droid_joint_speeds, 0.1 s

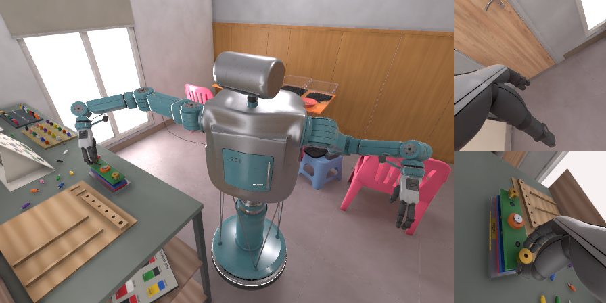R joints 97 114 -92 63 132 -81 -86, 236 -694 85, 0 0 -100, 86 51 0, 33, tips 15 22 124, 24 71 125, 6 71 125. L joints -42 19 88 124 90 -88 -37, 145 540 49, 0 0 -100, -100 0 0, 96, tips 15 12 123, 21 -106 124, 4 -106 125. Torso joints 216. Base. Camera 837 151 676, -79 -27 -56, -31 95 -1

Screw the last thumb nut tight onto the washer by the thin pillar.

[-0.07, -0.88, 0.04, -1.34, -0.24, -1.34, -1.84, 0.65, 0.000, 0.000, 0.000, 0.000, 0.000, 0.000, 0.000, 0.000, 0.000, 0.00, 0.00, 0.00, -0.01, 0.01, 0.00, -0.01, 0.00, 0.000, 0.000, 0.000, 0.000, 0.000, 0.000, 0.000, 0.000, 0.000, 0.000, 0.000, 0.000, 0.00]
